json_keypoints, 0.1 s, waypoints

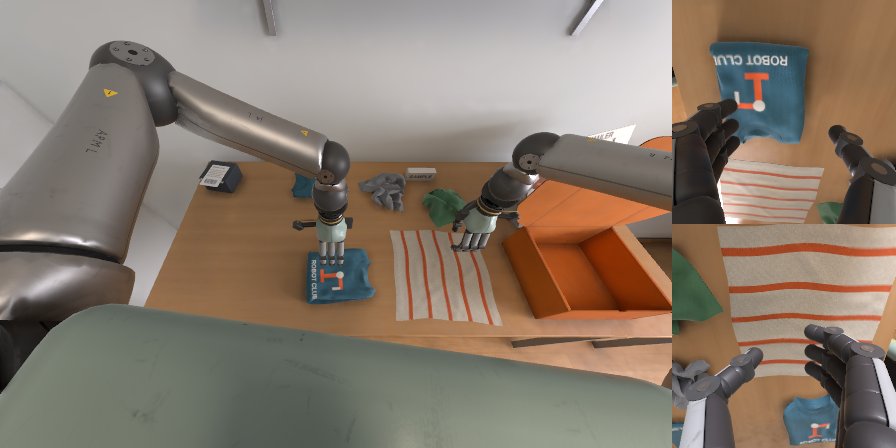R 502 -319 971, -1 0 -100, -99 -14 1, 44, tips 0 -32 145, 23 30 147, 0 30 147, -23 30 147. L 427 59 973, 0 0 -100, 99 13 0, 98, tips 0 59 145, 23 -56 146, 0 -57 147, -23 -57 147. Base. Head 7 57. Camera 125 8 1564, 53 7 -84, 13 -99 0
{"right": {"points": [502.6, -319.5, 1091.2, 533.8, -314.7, 971.0, 469.9, -323.4, 971.4], "thumb": [0.0, -32.0, 145.1], "index": [23.0, 30.0, 146.8], "middle": [0.0, 30.1, 146.7], "ring": [-23.0, 30.0, 146.7]}, "left": {"points": [426.7, 59.2, 1092.8, 485.3, 66.7, 972.9, 368.5, 51.6, 972.7], "thumb": [0.0, 58.8, 145.2], "index": [23.0, -56.3, 146.5], "middle": [0.0, -56.7, 146.7], "ring": [-23.0, -57.3, 146.8]}, "base": [0.0, 0.0, 0.000], "head": [0.129, 0.999]}

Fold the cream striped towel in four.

{"right": {"points": [496.1, -333.4, 1087.1, 528.1, -328.8, 966.9, 463.0, -337.4, 967.2], "thumb": [0.0, -32.2, 145.1], "index": [23.0, 30.1, 146.7], "middle": [0.0, 31.1, 146.7], "ring": [-23.0, 31.0, 146.7]}, "left": {"points": [424.6, 60.7, 1090.1, 481.4, 67.2, 970.2, 367.8, 54.5, 970.1], "thumb": [0.0, 56.7, 145.2], "index": [23.0, -52.3, 146.5], "middle": [0.0, -53.7, 146.7], "ring": [-23.0, -56.2, 146.7]}, "head": [0.130, 0.998]}
